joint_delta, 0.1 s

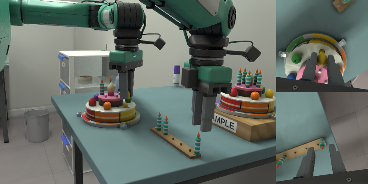R joints 112 66 -122 105 -85 76 40, 549 -419 77, 0 0 -100, -8 -100 0, 27. L joints 88 -4 -92 90 88 -88 -131, 462 -173 84, 0 0 -100, -71 -70 0, 20. Torso joints 560. Camera 248 -854 260, 33 91 -23, 94 -34 3

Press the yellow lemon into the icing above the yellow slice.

R486498498499492487503500 L494501495501494505501480
